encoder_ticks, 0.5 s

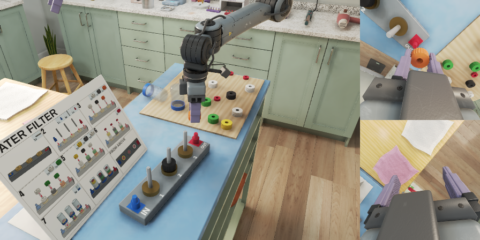R joints -8 2 12 128 23 -92 -17, 429 -382 353, 46 -14 -88, -29 -96 0, 94. L joints -19 0 -4 106 25 -86 -60, 312 251 130, 1 0 -100, -63 -78 0, 38. Torso joints 758. Base. Camera 839 780 638, -54 -61 -58, -74 67 -1
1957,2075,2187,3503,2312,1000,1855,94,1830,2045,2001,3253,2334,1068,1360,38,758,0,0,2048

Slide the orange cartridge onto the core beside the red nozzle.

1957,2075,2187,3503,2312,999,1855,94,1954,2052,2041,3168,2347,1025,1402,28,758,0,0,2048
